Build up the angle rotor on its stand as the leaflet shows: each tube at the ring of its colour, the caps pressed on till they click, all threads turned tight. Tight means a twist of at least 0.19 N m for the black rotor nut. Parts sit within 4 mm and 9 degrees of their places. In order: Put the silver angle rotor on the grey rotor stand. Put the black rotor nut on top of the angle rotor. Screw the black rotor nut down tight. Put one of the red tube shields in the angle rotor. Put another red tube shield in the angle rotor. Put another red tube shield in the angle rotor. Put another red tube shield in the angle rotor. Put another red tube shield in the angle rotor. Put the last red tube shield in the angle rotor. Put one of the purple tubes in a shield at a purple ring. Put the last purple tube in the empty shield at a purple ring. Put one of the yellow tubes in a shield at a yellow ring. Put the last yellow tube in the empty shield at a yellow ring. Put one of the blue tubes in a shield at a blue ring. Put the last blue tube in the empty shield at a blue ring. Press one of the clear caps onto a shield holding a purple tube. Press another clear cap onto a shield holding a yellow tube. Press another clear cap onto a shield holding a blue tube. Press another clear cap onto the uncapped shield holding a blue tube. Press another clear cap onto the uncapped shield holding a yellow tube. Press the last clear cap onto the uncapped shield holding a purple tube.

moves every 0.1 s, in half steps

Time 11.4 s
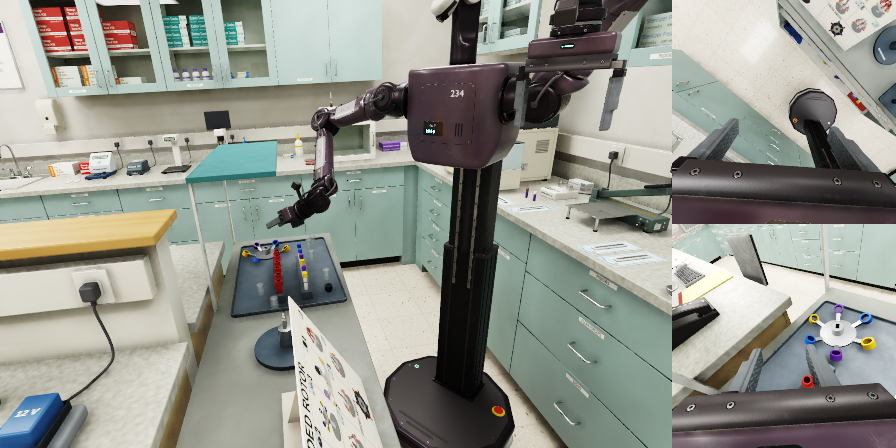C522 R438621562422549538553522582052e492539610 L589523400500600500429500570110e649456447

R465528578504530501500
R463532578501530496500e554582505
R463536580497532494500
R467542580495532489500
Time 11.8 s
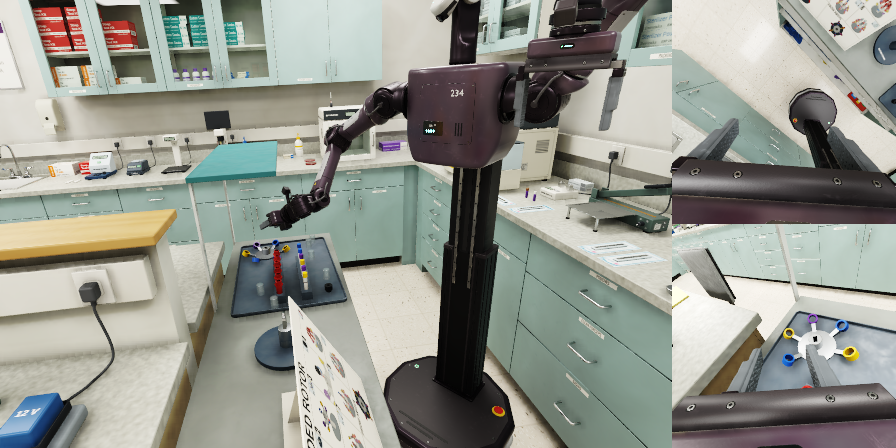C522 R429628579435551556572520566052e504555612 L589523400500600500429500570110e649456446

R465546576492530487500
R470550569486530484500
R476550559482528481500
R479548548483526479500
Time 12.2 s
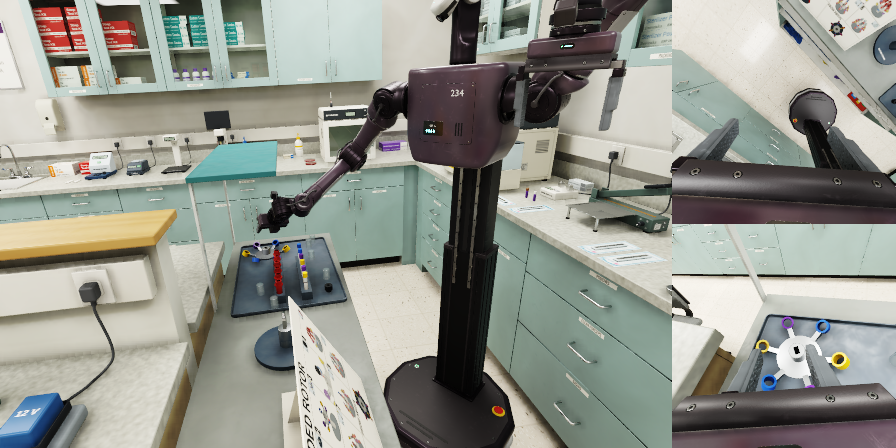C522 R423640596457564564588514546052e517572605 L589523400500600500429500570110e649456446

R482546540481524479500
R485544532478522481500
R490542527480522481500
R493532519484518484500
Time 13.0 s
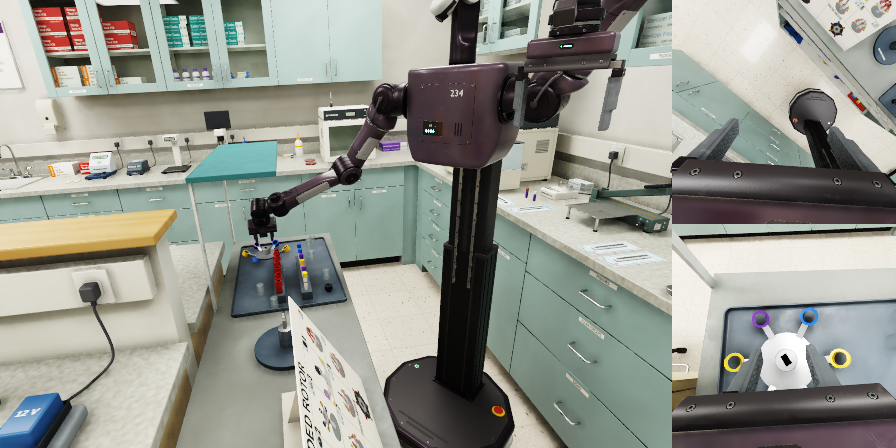C522 R419654607489582556598499521052e509578586 L588523400500600500429500570110e649456447

hold
hold
hold
R504496499
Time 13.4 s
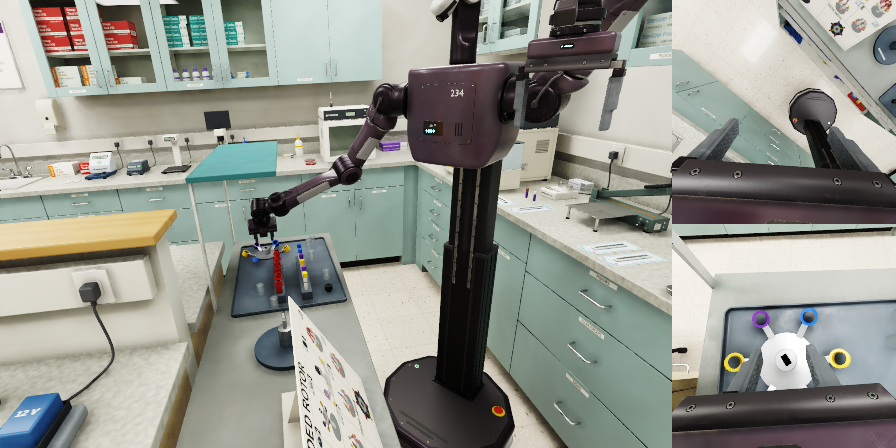C522 R419654607488582556598500521052e509578586 L589523400500600500429500570110e649456446

hold
hold
hold
R502514498
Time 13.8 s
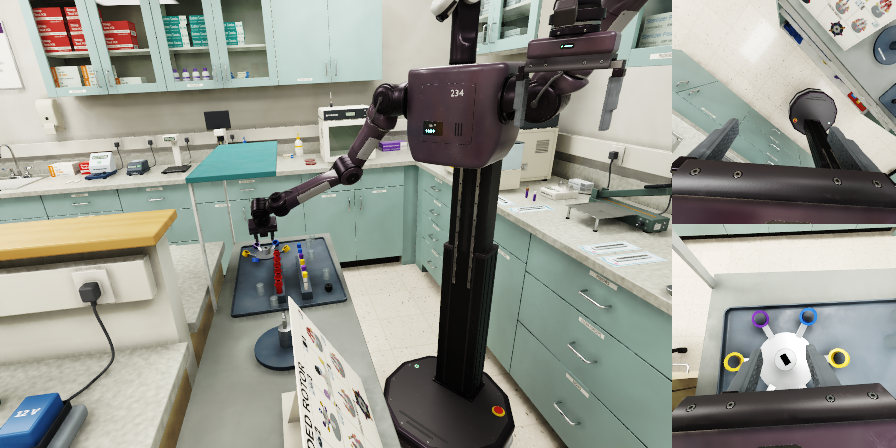C522 R419653606488582556598500521052e510578587 L589523400500600500429500570110e649456447

R502532498
R504538499
R502534498500500502500
R502532498
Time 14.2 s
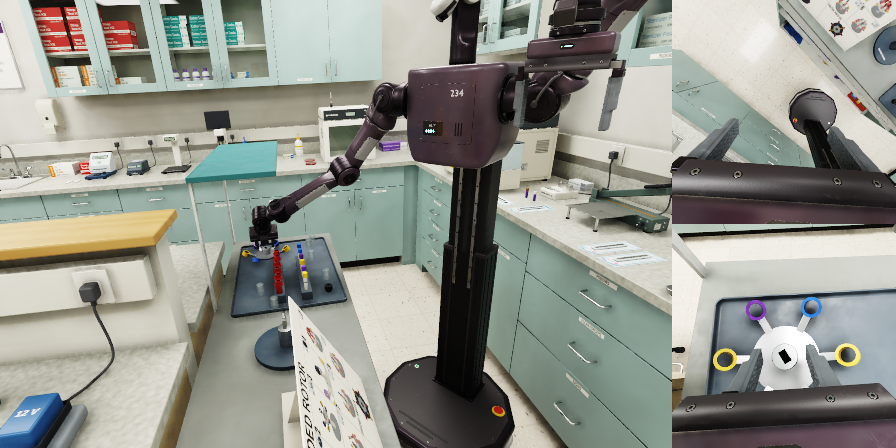C522 R419661606488582556598500521052e507578582 L588523400500600500429500570110e649456446

R504528501
R504516501
R502506498
hold
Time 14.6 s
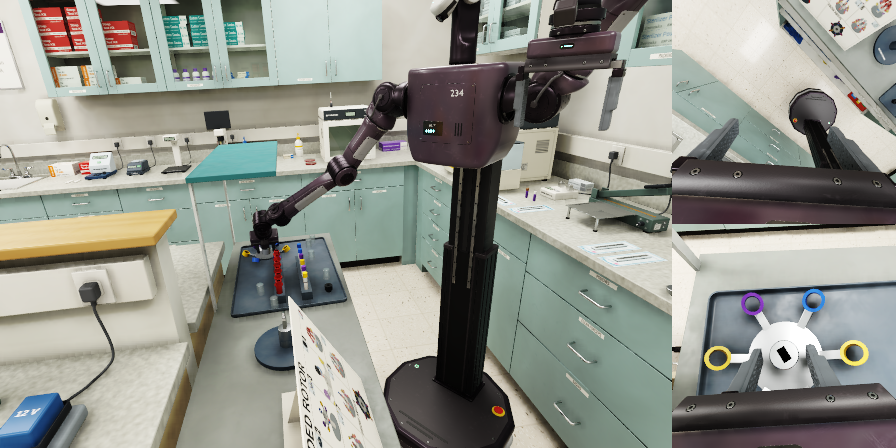C522 R419666606488582556598500521052e505577579 L589523400500600500429500570110e649456447

hold
R504498501500500500472
hold
hold
hold
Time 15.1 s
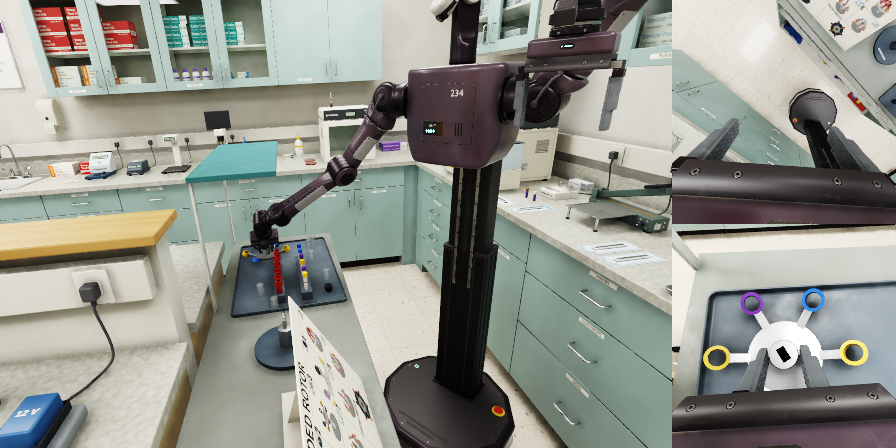C522 R419666606488582556598500521037e504577579 L589523400500600500429500570110e649456447

hold
hold
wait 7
R502468498
R503436492500496500500
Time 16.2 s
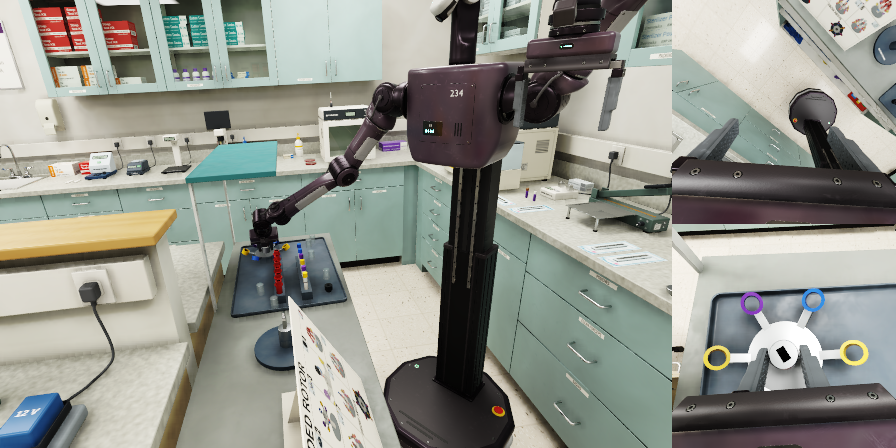C522 R419664606488582556598500521037e506578581 L588523400500600500429500570110e649456447

R507416475500486500500e545510553
R514412454500478500500e547508553
R519424438502470500500
R518444428502466500500
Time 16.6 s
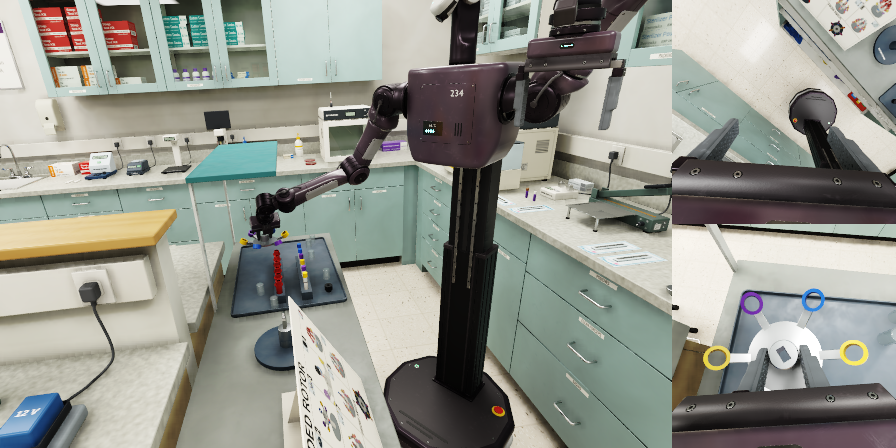C522 R422646595478582553592500539037e517580592 L589523401500600500429500570110e649456447

R519464422500464500500
R517474420500462500500
R519482422500464500500
R518484424500464500500
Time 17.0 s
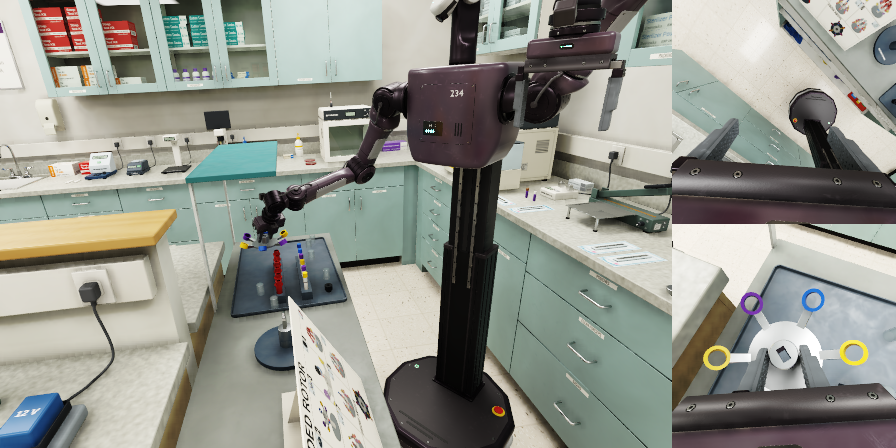C522 R425641577464582544577500563037e523580596 L588523400500600500429500570110e649456446

R520488424500464500500
R520488424500464500500
R521490422500464500500
R519490422500462500500
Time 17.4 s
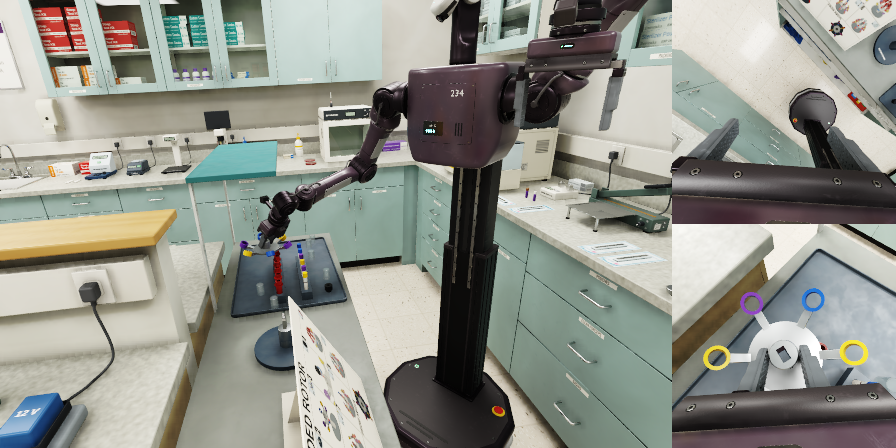C522 R429639560453582533557499583037e525580598 L589523400500600500429500570110e649456447

R519490422500462500500
R521492422500464500500
R523490422500464502500
R523490422498464502500
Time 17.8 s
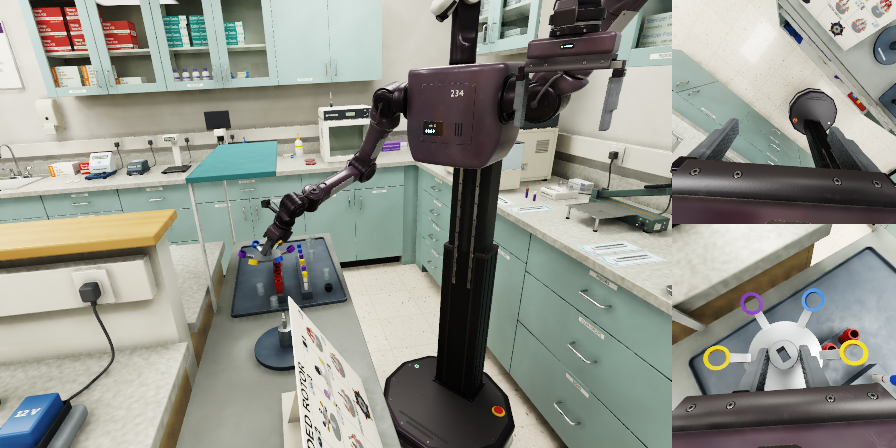C522 R433638542446582518531500595037e524580599 L589523400500600500429500570110e649456447

R523490422500464500500e489498492
R521490422500464500500e485500490
R521488422500464500500e488502486
R523490420498462500500e490506483
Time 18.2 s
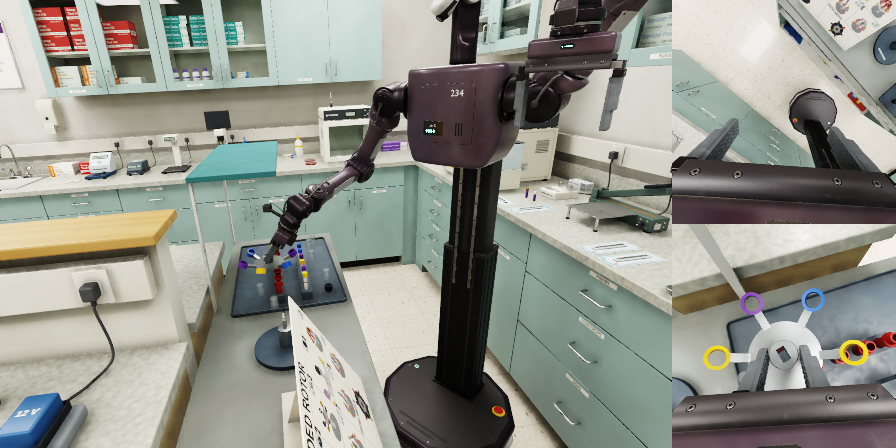C522 R438636525443582502503499600037e522580597 L589523400500600500429500570110e649456446

R523490420498462500500
R525490423500464500500
R525488423500464500500
R525490423500464500500
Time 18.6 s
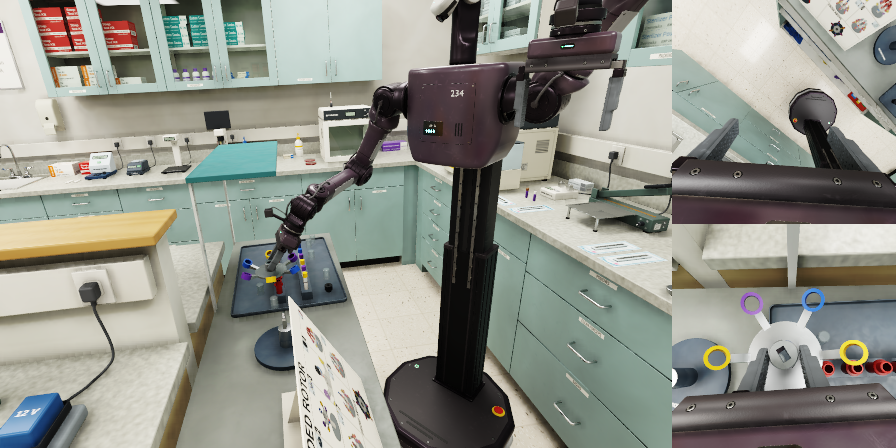C522 R443635507445582486475500597037e520581593 L589523400500600500429500570110e649456447

R525490423500464500500
R525490423500464500500
R525490423498464500500
R526490425498464500500
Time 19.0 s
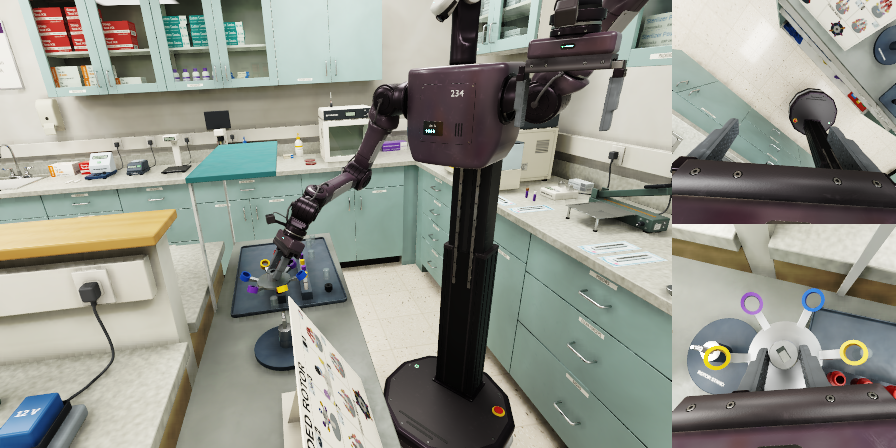C522 R448634489451583471449500586037e518583585 L589523400500600500429500570110e649456447

R526490425498464502500e481502461
R526490425500464502500e478500457
R526492425500462500500e480500451
R526494425500462500500
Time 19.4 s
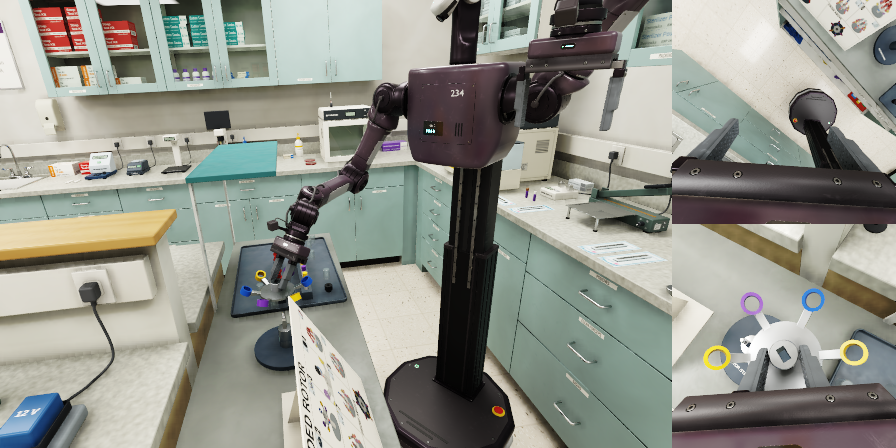C522 R453633472461582459427500568037e514584576 L589523400500600500429500570110e649456447

R526498425500464500500
R526500429498466500500
R522508442498472500500
R517514462500480500500
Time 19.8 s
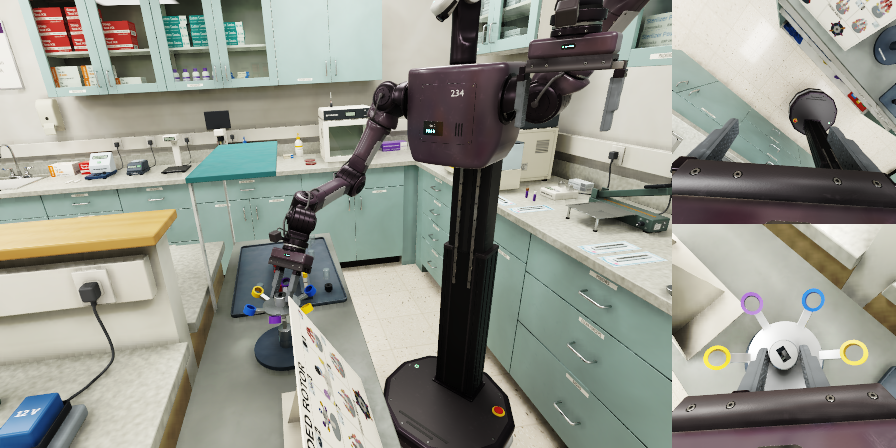C522 R458635457472582451413500549037e511583565 L589523400500600500429500570110e649456447

R510508483500490500500
hold
R501498504
hold
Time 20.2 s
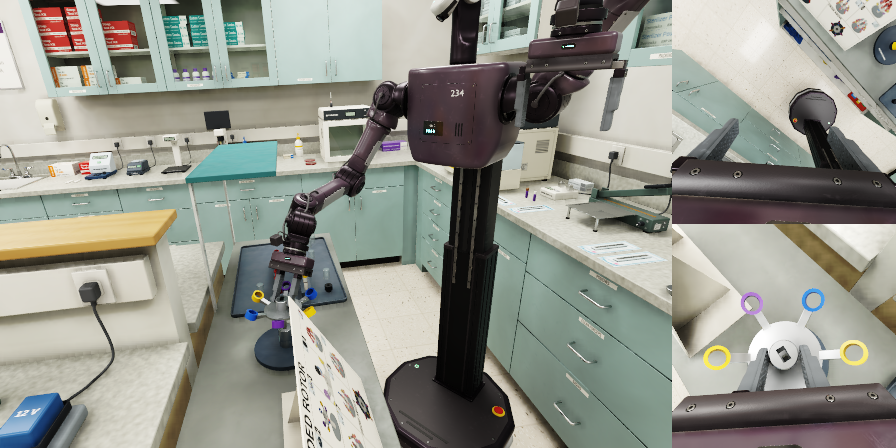C522 R459636456474582450411500546037e510582563 L589523400500600500429500570110e649456447

hold
R500500502
R499504504
R501506504
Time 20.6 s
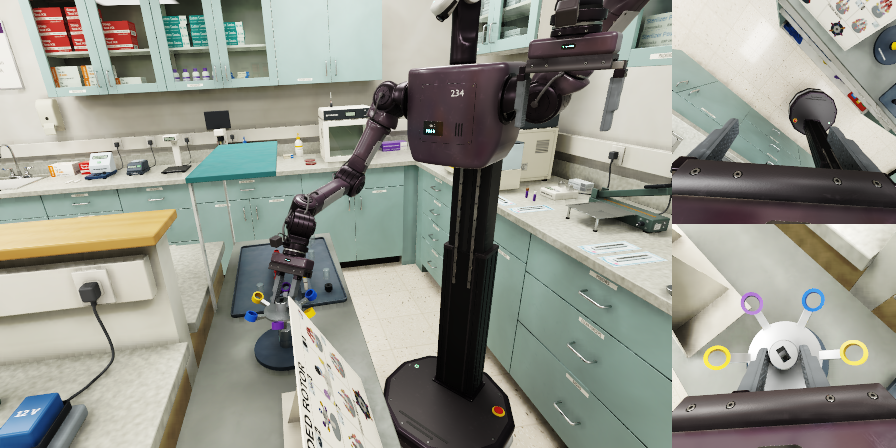C522 R458637456474583450412500547037e510582563 L589523400500600500429500570110e649456447

R501506504
R501506504
R501508504
R501508504498500500500
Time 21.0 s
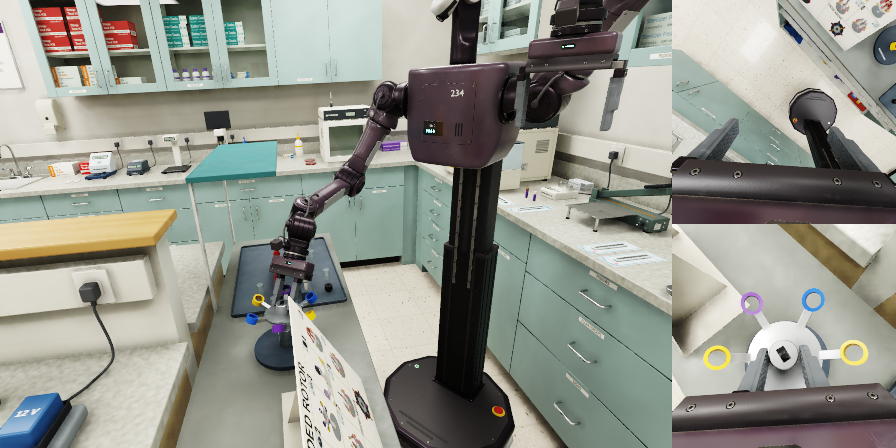C522 R459639456474582450411500546037e510583563 L589523400500600500429500570110e649456447

R502508502
R502508502
R502506502
R502506502
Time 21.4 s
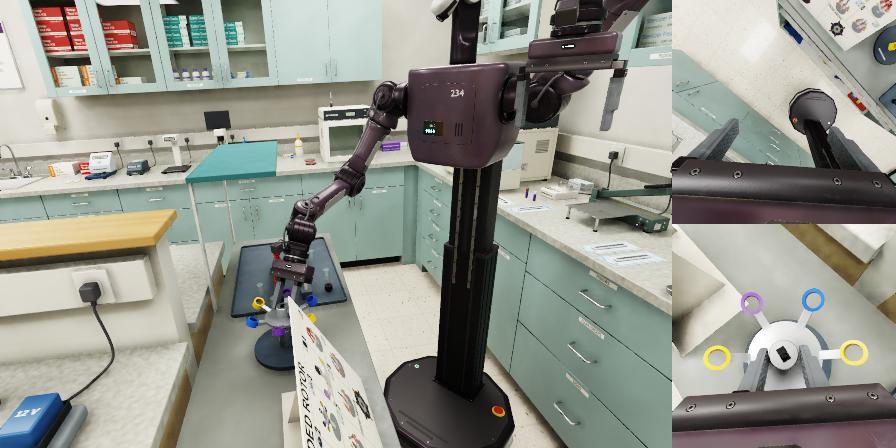C522 R458641456474582449411500547037e511583563 L589523400500600500429500570110e649456447

R502508502
R502508502
R502506502
R502506502
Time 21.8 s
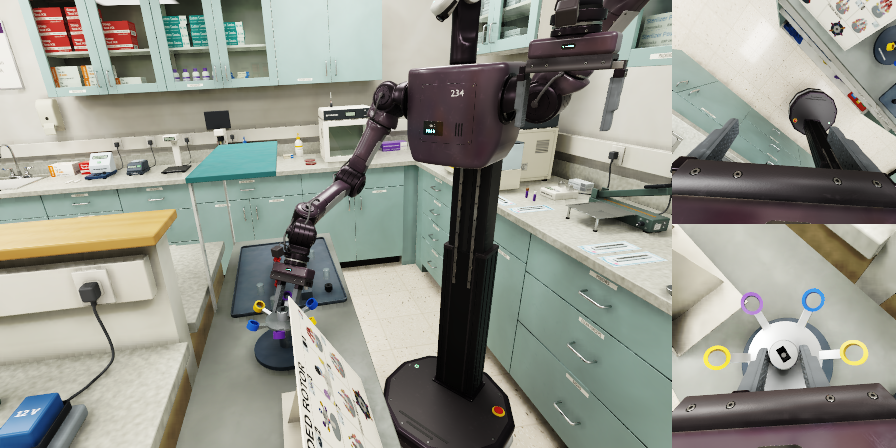C522 R459644456474582450411500547037e511583563 L589523400500600500429500570110e649456447

R502506502
R502508502
R502508502
R501508504
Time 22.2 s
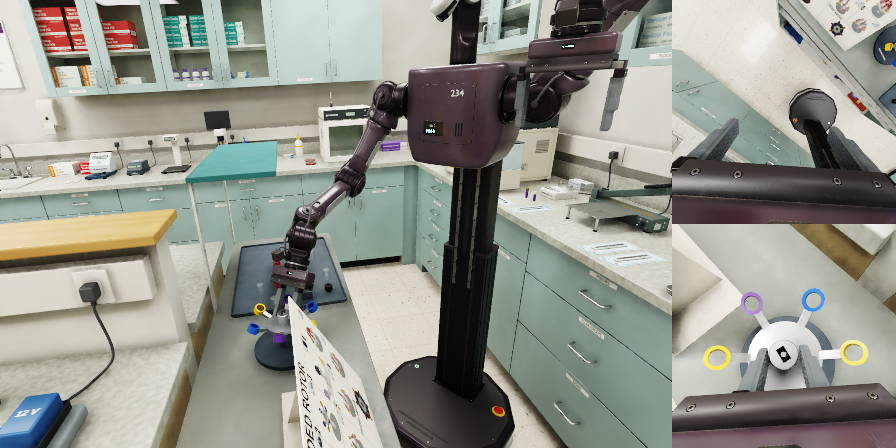C522 R459647456474582449412500547037e511583563 L589523400500600500429500570110e649456447

R501506504
R501508504
R502508502
R500508502
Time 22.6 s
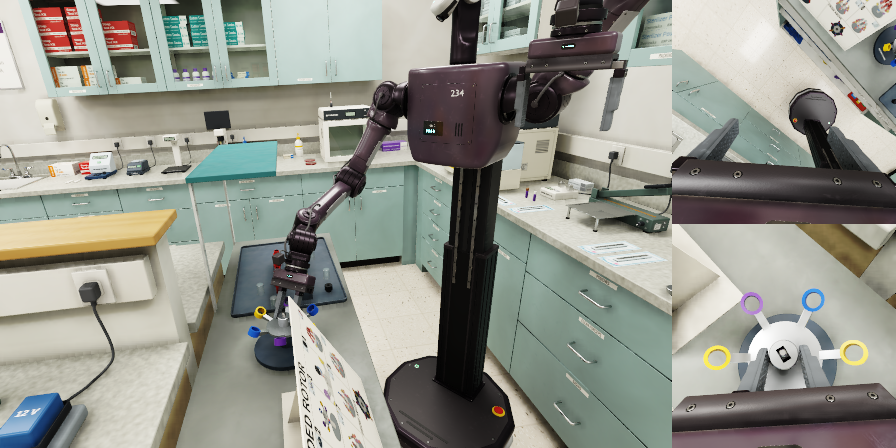C522 R459649456474582449411500546037e511583562 L589523400500600500429500570110e649456447

R500506502
hold
hold
R502502502500500500515
R502496502
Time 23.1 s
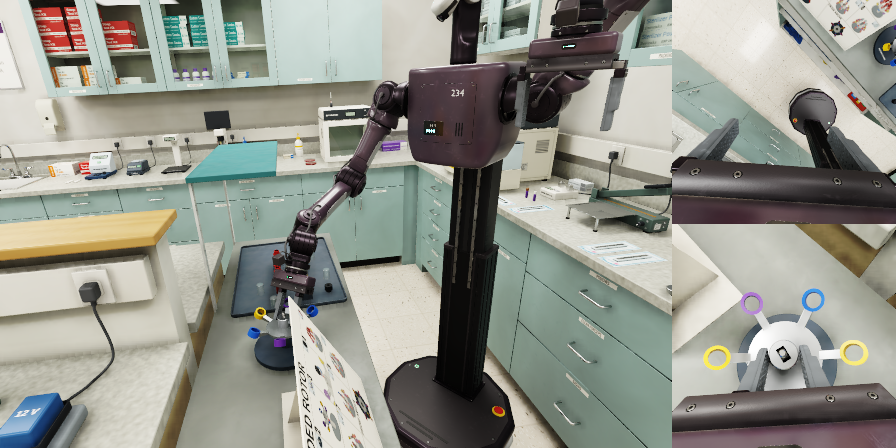C522 R458650456473582449412500547037e511583562 L589523400500600500429500570110e649456447

R501470504
R505442511500502500503
R516440543505508497500
R532456577507516491500
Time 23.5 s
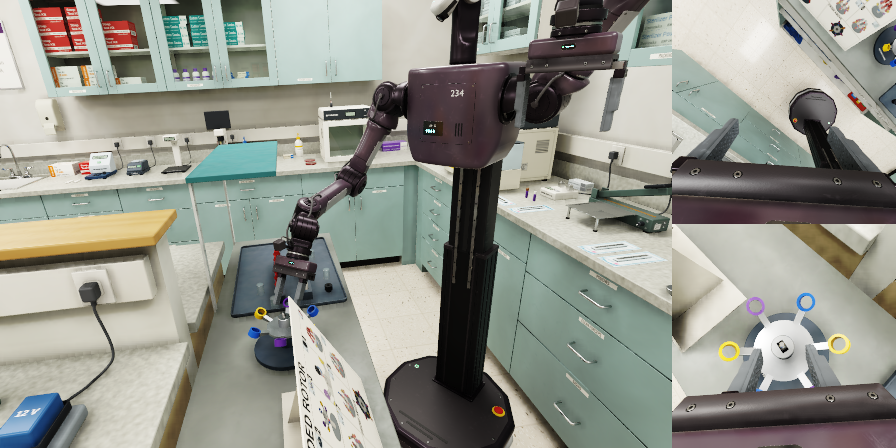C522 R460641460473583451413500549052e512583567 L589523400500600500429500570110e649456447

R537482598509520491500
R540506604512522489500
R540522604512522489500
R538530604512522489500
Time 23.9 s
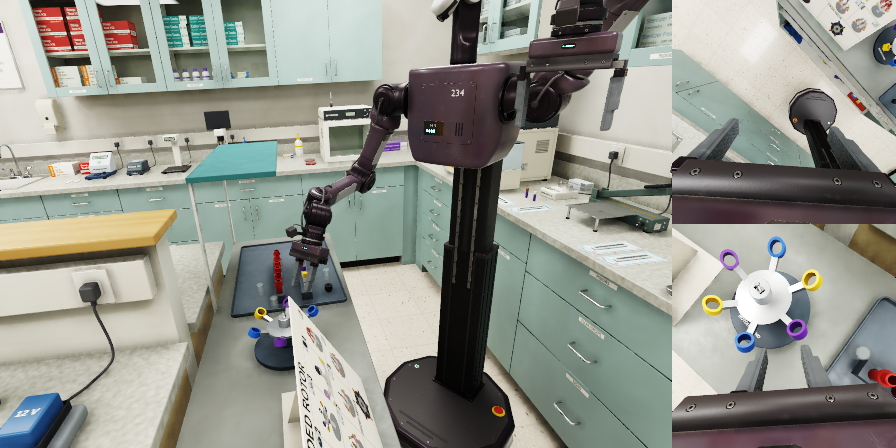C522 R470641484472589464423502564040e521585581 L589523400500600500429500570110e649456447

R540534604512522489500e538494562
R542532603512522489500
R542532605512522489500
R541534602509522491500
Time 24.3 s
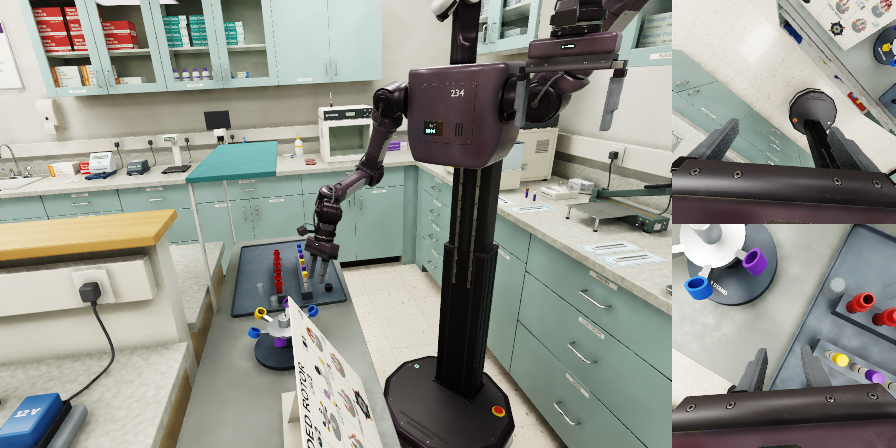C522 R478648507474594476435502576040e531583595 L589523400500600500429500570110e649456446

R541538600509522491500
R538542594511520491500
R530542573509514493500
R520538549505510495500
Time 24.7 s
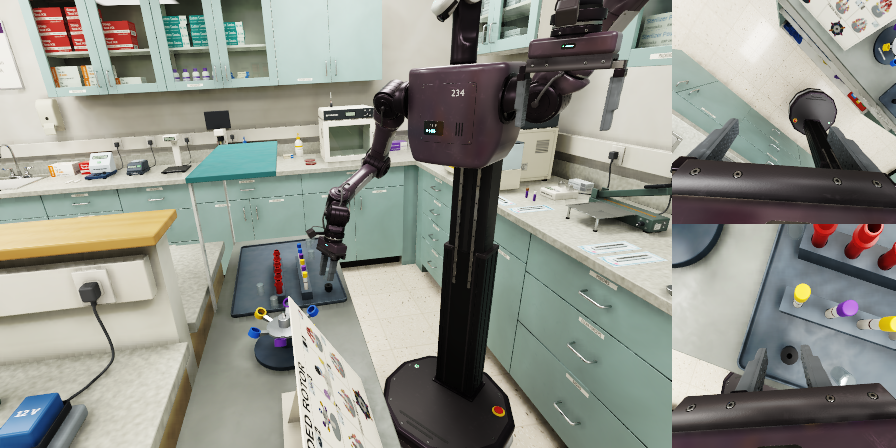C522 R486657525477596485446500584040e539578606 L589523400500600500429500570110e649456446

R511524526503506496500
hold
hold
hold
R502516500
